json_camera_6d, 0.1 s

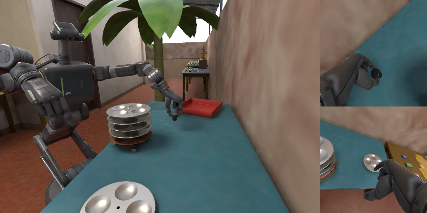R -314 37 547, 15 88 45, 81 15 -57, 56, tips 15 -2 124, 15 95 125, 6 44 74, -10 40 66, -22 39 59. L 78 42 909, 2 95 30, -97 -5 24, 17, tips 15 -24 124, 15 -68 125, 6 -45 63, -10 -43 56, -22 -42 51. Base. Camera 407, -3 -95 -30
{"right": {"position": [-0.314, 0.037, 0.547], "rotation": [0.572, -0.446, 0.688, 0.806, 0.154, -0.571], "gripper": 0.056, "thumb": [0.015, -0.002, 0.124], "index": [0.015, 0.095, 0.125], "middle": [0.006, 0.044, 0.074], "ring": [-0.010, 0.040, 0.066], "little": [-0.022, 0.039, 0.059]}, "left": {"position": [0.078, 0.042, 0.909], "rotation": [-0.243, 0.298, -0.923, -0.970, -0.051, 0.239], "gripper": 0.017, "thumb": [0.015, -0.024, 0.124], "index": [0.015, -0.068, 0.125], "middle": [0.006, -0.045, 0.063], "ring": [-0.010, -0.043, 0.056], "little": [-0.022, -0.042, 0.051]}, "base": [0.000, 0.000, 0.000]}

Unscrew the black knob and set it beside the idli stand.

{"right": {"position": [-0.314, 0.037, 0.547], "rotation": [0.572, -0.447, 0.688, 0.806, 0.154, -0.571], "gripper": 0.056, "thumb": [0.015, -0.002, 0.124], "index": [0.015, 0.094, 0.125], "middle": [0.006, 0.044, 0.074], "ring": [-0.010, 0.040, 0.066], "little": [-0.021, 0.039, 0.059]}, "left": {"position": [0.093, 0.079, 0.929], "rotation": [-0.277, 0.285, -0.918, -0.960, -0.056, 0.273], "gripper": 0.002, "thumb": [0.017, -0.043, 0.119], "index": [0.018, -0.048, 0.119], "middle": [0.006, -0.044, 0.063], "ring": [-0.010, -0.043, 0.055], "little": [-0.022, -0.042, 0.051]}, "base": [0.000, 0.000, 0.000]}
